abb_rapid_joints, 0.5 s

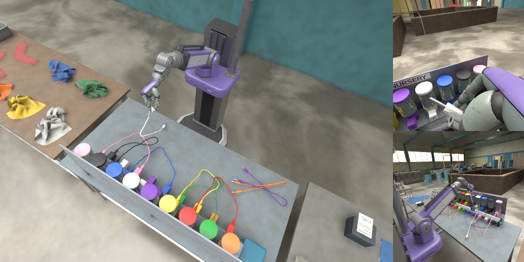R joints -1 118 11 3 -66 54, 657 61 497, 40 54 -74, 79 -61 -2, 0, tips 17 38 122, 16 61 122, 7 33 70, -8 29 63, -17 31 56. Torso joints 704. Base. Camera 1140 566 1309, -50 -26 -83, -54 84 6
MoveAbsJ [-1.4,118.5,11.3,2.9,-65.6,54.1], vmax, fine, tool0;
g_MoveTo 0.0;
Set_thumb [17.2,37.9,121.8];
Set_index [16.0,61.0,122.0];
Set_middle [6.6,32.6,69.7];
Set_ring [-7.6,28.9,63.4];
Set_little [-16.8,31.1,55.5];
Set_torso [703.6];
Set_base [0.0,0.0,0.0];

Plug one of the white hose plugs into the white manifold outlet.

MoveAbsJ [-15.8,123.8,20.8,-39.7,-73.0,103.9], vmax, fine, tool0;
Set_thumb [20.6,70.8,102.9];
Set_index [22.6,26.4,106.3];
Set_middle [6.6,32.6,70.3];
Set_ring [-8.1,28.4,62.4];
Set_little [-16.6,31.0,56.4];
